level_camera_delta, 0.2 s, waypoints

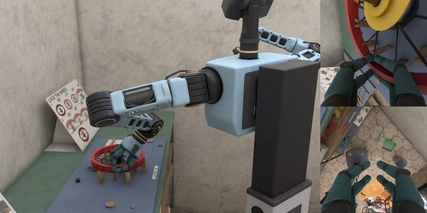R 401 350 1558, 0 100 0, 80 0 59, 13, tips 19 -14 131, 19 15 131, -19 15 131, -19 -14 131. L -182 599 1155, -65 73 -23, 71 68 18, 0, tips 18 7 129, 19 -8 130, -19 -5 129, -19 5 129. Base. Camera 683, -1 30 95, 100 2 0

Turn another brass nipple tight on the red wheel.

R500500500t500501500i500500500m500499500 L498498499496506480501t500491496i500517491m500514492r500486492
